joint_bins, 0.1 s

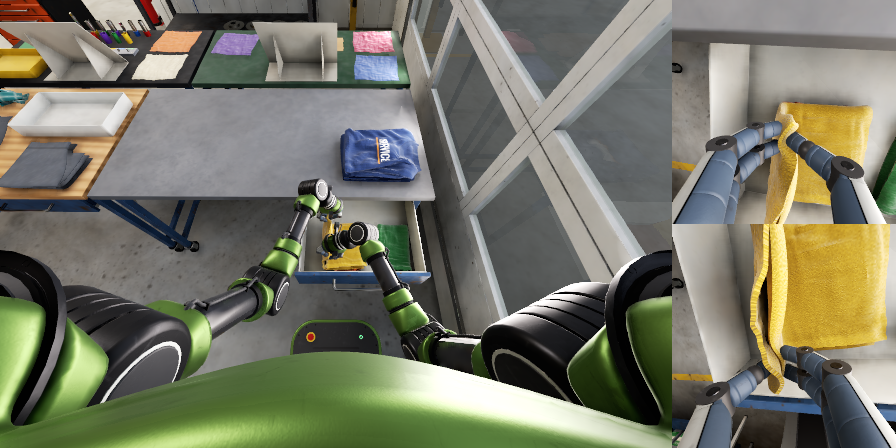R joints -23 -4 94 47 -71 104, 421 24 785, 5 18 -98, 0 -98 -18, 2, tips 0 -16 145, 12 4 146, -12 3 146. L joints -17 18 73 30 -76 100, 581 33 793, 13 13 -98, -1 -99 -13, 2, tips 0 10 145, 12 -10 145, -12 -9 146. Torso joints 662. Base. Head 0 62. Camera 98 0 1649, 47 0 -88, 0 -100 0

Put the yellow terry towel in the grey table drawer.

132 127 127 130 126 124 0 128 128 128 128 128 128 128 128 128 124 130 124 125 131 131 0 128 128 128 128 128 128 128 128 128 128 128 128 128 128 128
